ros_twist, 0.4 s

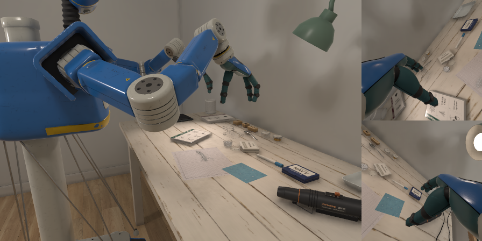R 556 -277 1042, -3 0 -100, 100 2 -3, 89, tips 15 -3 125, 21 98 126, 4 103 125. L 553 104 1020, -1 0 -100, -98 18 1, 89, tips 15 4 125, 21 -99 126, 4 -101 125. Camera 169 -1019 1189, 25 94 -25, 96 -26 -4

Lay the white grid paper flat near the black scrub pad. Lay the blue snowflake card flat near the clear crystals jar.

right_twist: {linear: {x: 0.026, y: 0.047, z: -0.190}, angular: {x: 0.00, y: 0.06, z: 0.06}}
right_gripper: {position: 0.083}
right_thumb: {thumb_x: 0.000, thumb_y: -0.011, thumb_z: -0.005}
right_index: {index_x: 0.000, index_y: 0.003, index_z: -0.004}
right_middle: {middle_x: 0.000, middle_y: -0.006, middle_z: 0.000}
left_twist: {linear: {x: 0.002, y: -0.185, z: -0.139}, angular: {x: 0.01, y: -0.01, z: -0.45}}
left_gripper: {position: 0.076}
left_thumb: {thumb_x: 0.000, thumb_y: 0.017, thumb_z: -0.007}
left_index: {index_x: 0.000, index_y: -0.009, index_z: -0.005}
left_middle: {middle_x: 0.000, middle_y: 0.013, middle_z: -0.002}
